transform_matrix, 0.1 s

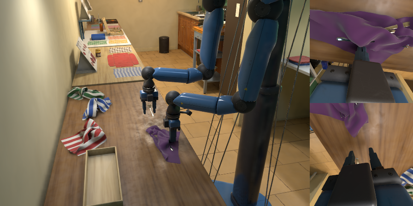R 419 -224 882, 0 0 -100, 100 0 0, 45. L 342 -6 821, 0 0 -100, -1 -100 0, 2. Base. Camera 647 1065 1540, -18 -89 -42, -98 21 -2
right matrix: 0.003 1.000 0.004 0.419 1.000 -0.003 -0.001 -0.224 -0.001 0.004 -1.000 0.882; gripper: 0.045
left matrix: 1.000 -0.006 0.002 0.342 -0.006 -1.000 0.002 -0.006 0.002 -0.002 -1.000 0.821; gripper: 0.002
base: 0.000 0.000 0.000

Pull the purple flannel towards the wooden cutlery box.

left matrix: 1.000 -0.006 0.001 0.345 -0.006 -1.000 0.002 -0.003 0.001 -0.002 -1.000 0.831; gripper: 0.003
